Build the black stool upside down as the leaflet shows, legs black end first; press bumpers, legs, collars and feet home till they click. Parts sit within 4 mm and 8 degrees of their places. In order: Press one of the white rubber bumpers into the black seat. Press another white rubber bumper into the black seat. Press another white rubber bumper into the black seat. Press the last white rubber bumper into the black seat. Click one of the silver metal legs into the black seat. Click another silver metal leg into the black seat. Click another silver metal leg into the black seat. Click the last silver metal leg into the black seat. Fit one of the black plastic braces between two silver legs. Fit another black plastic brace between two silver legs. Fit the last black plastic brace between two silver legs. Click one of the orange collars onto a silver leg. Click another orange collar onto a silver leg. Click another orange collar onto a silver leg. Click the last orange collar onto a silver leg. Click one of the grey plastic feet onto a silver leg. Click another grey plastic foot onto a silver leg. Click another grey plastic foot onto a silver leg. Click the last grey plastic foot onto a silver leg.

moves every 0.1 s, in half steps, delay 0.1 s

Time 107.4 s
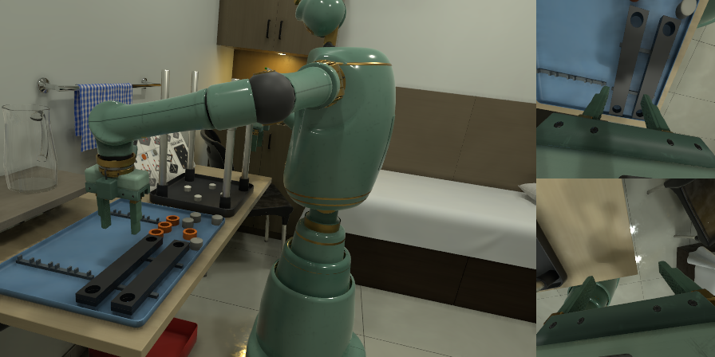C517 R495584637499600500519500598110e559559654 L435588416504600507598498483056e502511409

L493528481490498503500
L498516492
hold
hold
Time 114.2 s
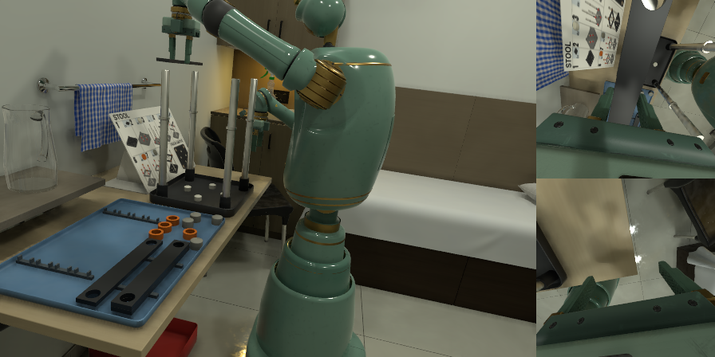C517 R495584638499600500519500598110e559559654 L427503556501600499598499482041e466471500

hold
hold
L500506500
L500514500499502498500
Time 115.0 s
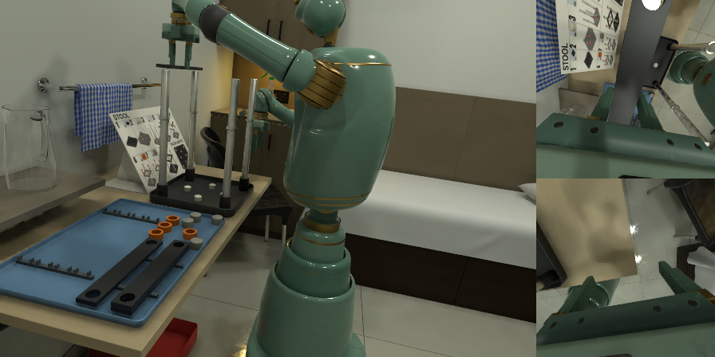C517 R495584637499600500519500598110e559559654 L427508556502600499598498481041e464474500

L500508500
L500504500
L502502499
hold
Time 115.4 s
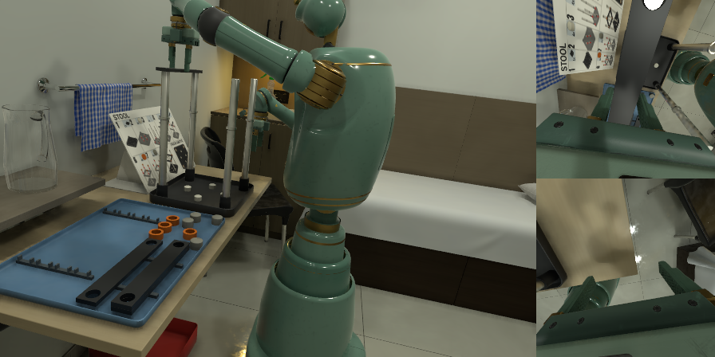C517 R495584637499600500519500598110e559559654 L427510556502600499598498481041e463476499

hold
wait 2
L500512500
L500526500
L502542499
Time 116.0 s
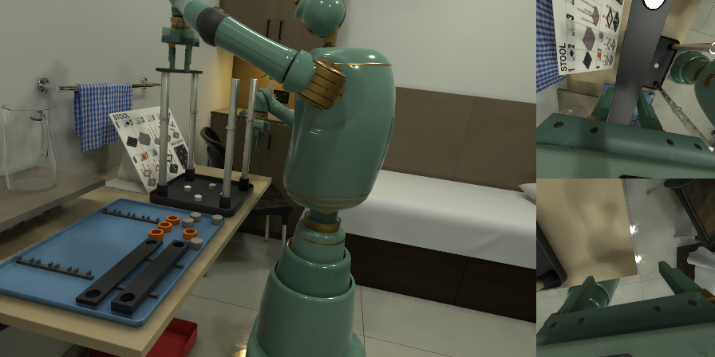C517 R495584637499600500519500598110e559559654 L427511556502600499598498481041e463477499

L502556499
L500562500
L500562500
L502562499
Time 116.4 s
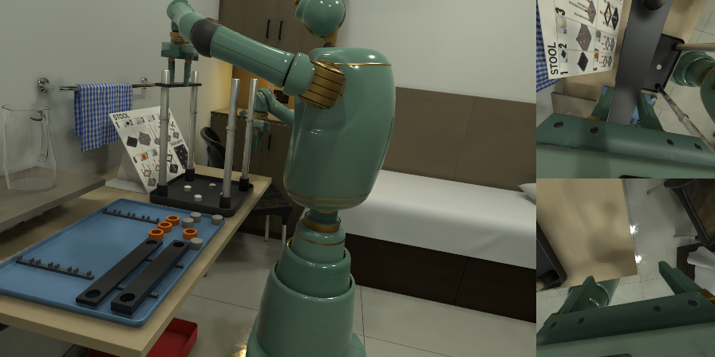C517 R495584637499600500519500598110e559559654 L427523556502600499598498481041e459485495

L502560499
L502558499
L502554499e492544495
L502542499
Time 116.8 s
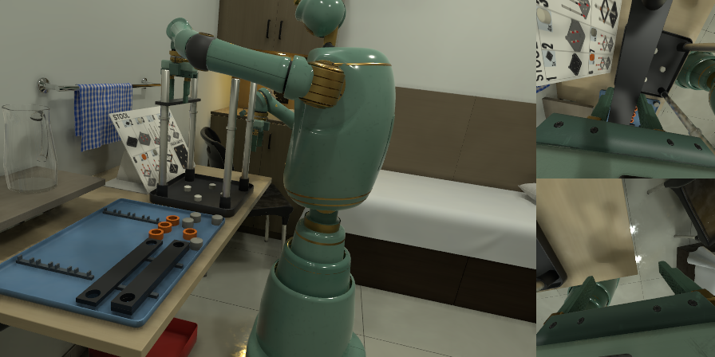C517 R495584637499600500519500598110e559559654 L427537556502600499598498481041e457494493

L500526500
L500516500
L502510499
hold
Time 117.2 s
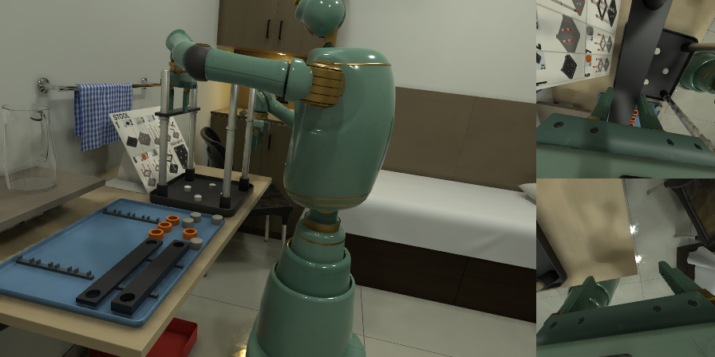C517 R495584637499600500519500598110e559559654 L427544556502600499598498481041e456500493

hold
hold
hold
L500500500500502500517
hold
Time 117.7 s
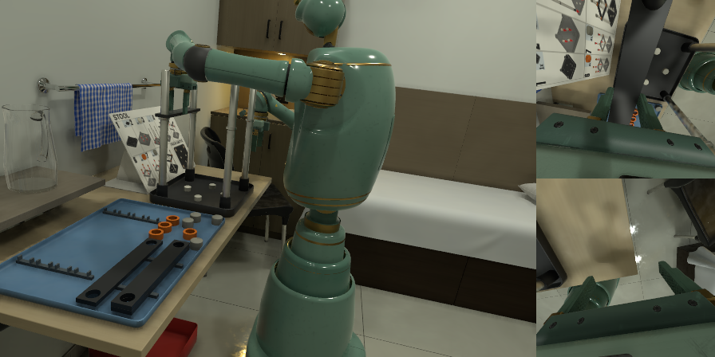C517 R495584637499600500519500598110e559559654 L427545556502600499598498481042e456500492

L502500499
hold
hold
L500490500
L500478500
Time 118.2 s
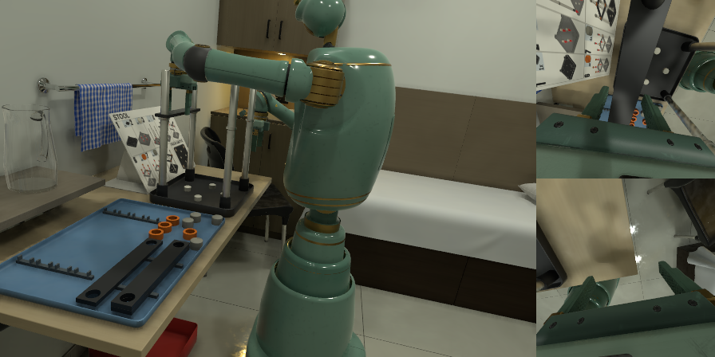C517 R495584637499600500519500598110e559559654 L427545556502600499598498480058e456500492

L502458499
L502438499
L502418499
L503402498
